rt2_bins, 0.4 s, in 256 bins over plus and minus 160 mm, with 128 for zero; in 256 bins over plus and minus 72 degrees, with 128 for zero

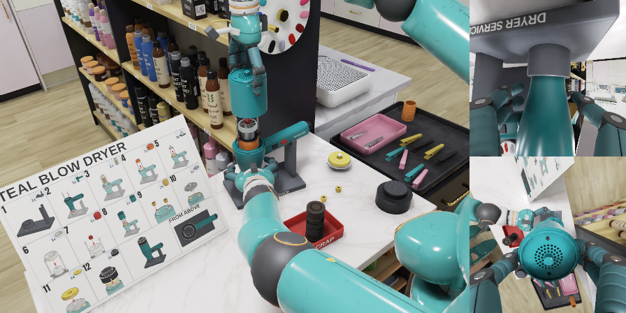R 556 -302 339, 1 1 -100, 74 -67 0, 76, tips 0 -46 146, 12 47 147, -12 46 147. L 571 -312 85, 50 -80 -34, 85 53 1, 74, tips 0 46 145, 12 -45 147, -12 -45 147. Base. Camera 197 410 735, 40 -69 -60, -89 -45 -8

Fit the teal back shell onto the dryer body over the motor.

0 129 108 123 128 128 128 131 128 128 128 128 128 128 128 128 128 128 128 128 128 128 128 104 128 128 128 128 128 128 128 128 128 128 128 128
